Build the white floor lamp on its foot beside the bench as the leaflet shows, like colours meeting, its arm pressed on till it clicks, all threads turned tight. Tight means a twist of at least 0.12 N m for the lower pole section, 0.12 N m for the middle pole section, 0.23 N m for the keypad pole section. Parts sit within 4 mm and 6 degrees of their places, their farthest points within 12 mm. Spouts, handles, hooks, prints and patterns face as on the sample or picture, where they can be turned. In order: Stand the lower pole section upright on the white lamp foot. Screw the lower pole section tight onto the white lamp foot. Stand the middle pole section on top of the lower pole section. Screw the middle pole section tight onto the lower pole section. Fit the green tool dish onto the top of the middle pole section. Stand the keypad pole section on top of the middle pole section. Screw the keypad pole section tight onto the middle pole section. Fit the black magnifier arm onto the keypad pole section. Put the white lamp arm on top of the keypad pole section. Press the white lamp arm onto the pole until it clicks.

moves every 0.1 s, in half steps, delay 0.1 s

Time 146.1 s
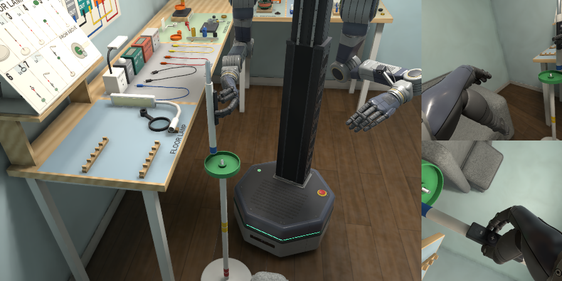C536 R499657507428526436567500425028t516524624i524567626m506567625r490541557l478542551e532654633 L611662488437577493553550568096t515512623i521394624m504394625r487393622l472396602e628655574

Rr500498501
Rt501530490i498483495r500498501
hold
hold
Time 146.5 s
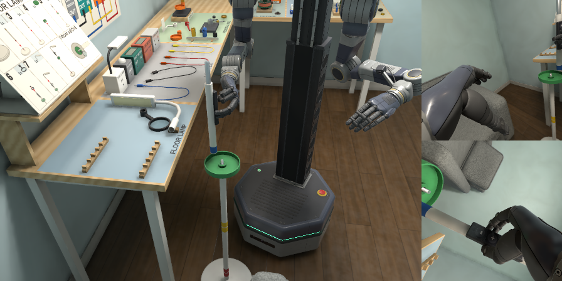C536 R499657507428526436566500425028t516524624i524567626m506567625r490538558l478542551e532654633 L611662488437577493553550568096t515512623i521394624m504394625r487393622l472396602e628655574

hold
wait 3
R500498503
hold
hold
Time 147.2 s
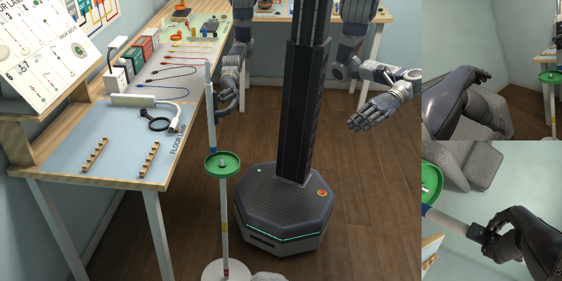C536 R499657507428526436566500425028t516524624i524567626m506567625r490538559l478542551e532654633 L611662488437577493553550568096t515512623i521394624m504394625r487393622l472396602e628655574

R505498497499498502500
R512498489499496502500
R521498481
R526500475502496501500
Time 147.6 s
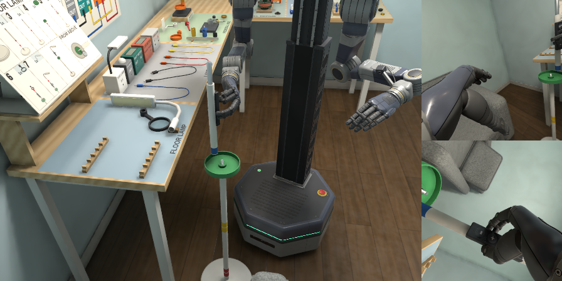C536 R500657505429525434568500427028t516524624i524567626m506567625r490538559l478542551e531654632 L611662488437577493553550568096t515512623i521394624m504394625r487393622l472396602e628655574

R529500472500494503500
R528502474
R519504484499496502500
R511502493
